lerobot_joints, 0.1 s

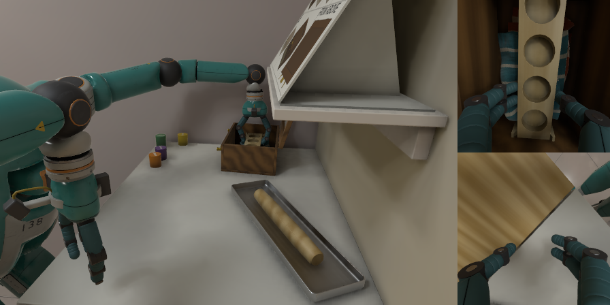R joints 112 82 -65 132 107 -92 -61, 379 -196 934, 1 0 -100, -76 65 0, 56, tips 0 -37 145, 12 36 147, -12 35 146. L joints 103 86 -81 53 108 -86 -10, 567 564 882, 5 -7 -100, -100 -1 -5, 55, tips 0 40 145, 12 -32 147, -12 -32 147. Torso joints 378. Base. Camera 648 -545 1269, -15 92 -37, 99 17 2
{"right_j1.pos": 112.3, "right_j2.pos": 81.9, "right_j3.pos": -64.8, "right_j4.pos": 132.4, "right_j5.pos": 107.1, "right_j6.pos": -91.9, "right_j7.pos": -61.3, "right_grip.pos": 44, "right_thumb_x.pos": 0.0, "right_thumb_y.pos": -37.1, "right_thumb_z.pos": 145.3, "right_index_x.pos": 11.5, "right_index_y.pos": 36.1, "right_index_z.pos": 146.7, "right_middle_x.pos": -11.5, "right_middle_y.pos": 35.5, "right_middle_z.pos": 146.5, "left_j1.pos": 103.5, "left_j2.pos": 85.8, "left_j3.pos": -81.1, "left_j4.pos": 52.5, "left_j5.pos": 107.5, "left_j6.pos": -85.6, "left_j7.pos": -9.7, "left_grip.pos": 43, "left_thumb_x.pos": 0.0, "left_thumb_y.pos": 40.2, "left_thumb_z.pos": 145.4, "left_index_x.pos": 11.5, "left_index_y.pos": -31.7, "left_index_z.pos": 147.0, "left_middle_x.pos": -11.5, "left_middle_y.pos": -31.6, "left_middle_z.pos": 146.8, "t1.pos": 378.1, "forward.pos": 0.0, "left.pos": 0.0, "turn_left.pos": 0.0}

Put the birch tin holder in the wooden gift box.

{"right_j1.pos": 112.3, "right_j2.pos": 81.9, "right_j3.pos": -64.8, "right_j4.pos": 132.5, "right_j5.pos": 107.1, "right_j6.pos": -91.9, "right_j7.pos": -61.3, "right_grip.pos": 45, "right_thumb_x.pos": 0.0, "right_thumb_y.pos": -37.2, "right_thumb_z.pos": 145.3, "right_index_x.pos": 11.5, "right_index_y.pos": 36.7, "right_index_z.pos": 146.5, "right_middle_x.pos": -11.5, "right_middle_y.pos": 36.3, "right_middle_z.pos": 146.4, "left_j1.pos": 103.8, "left_j2.pos": 86.0, "left_j3.pos": -80.9, "left_j4.pos": 52.5, "left_j5.pos": 107.4, "left_j6.pos": -86.0, "left_j7.pos": -9.5, "left_grip.pos": 48, "left_thumb_x.pos": 0.0, "left_thumb_y.pos": 43.2, "left_thumb_z.pos": 145.4, "left_index_x.pos": 11.5, "left_index_y.pos": -35.7, "left_index_z.pos": 147.0, "left_middle_x.pos": -11.5, "left_middle_y.pos": -35.6, "left_middle_z.pos": 146.8, "t1.pos": 378.1, "forward.pos": -0.1, "left.pos": 0.0, "turn_left.pos": 0.0}
